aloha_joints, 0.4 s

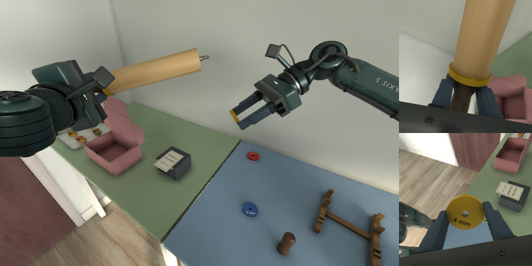R joints 88 57 -70 98 -49 73 -49, 462 -142 387, 0 80 -60, 100 0 0, 53. L joints 133 53 -120 136 -156 71 25, 510 181 462, 99 -3 -11, -11 -23 -97, 32. Torso joints 498. Base. Head -6 34. Camera 118 -9 584, 82 -8 -57, -10 -100 0
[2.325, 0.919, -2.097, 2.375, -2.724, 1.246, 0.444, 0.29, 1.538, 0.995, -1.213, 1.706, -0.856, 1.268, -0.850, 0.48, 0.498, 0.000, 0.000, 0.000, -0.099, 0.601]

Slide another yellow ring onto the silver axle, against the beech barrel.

[2.323, 0.923, -2.091, 2.377, -2.726, 1.246, 0.460, 0.00, 1.567, 0.892, -1.071, 1.484, -0.675, 1.289, -0.867, 0.39, 0.499, 0.000, 0.000, 0.000, -0.099, 0.601]
